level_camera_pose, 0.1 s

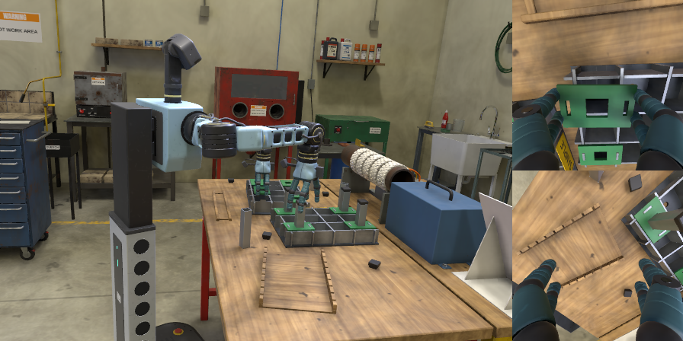R 173 406 1189, 0 100 0, 52 0 86, 112, tips 19 -64 131, 19 64 131, -19 64 131, -19 -64 131. L 52 522 1673, 0 100 0, -4 0 100, 95, tips 18 55 131, 19 -57 132, -19 -56 131, -19 55 132. Base. Camera 619, 1 25 97, 100 -6 0
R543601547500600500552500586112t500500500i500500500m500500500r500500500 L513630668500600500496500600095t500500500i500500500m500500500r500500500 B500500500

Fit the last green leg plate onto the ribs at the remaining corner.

Ri500501500 L514634669501600501492500600080t500465498i500553494m500553494r500450495
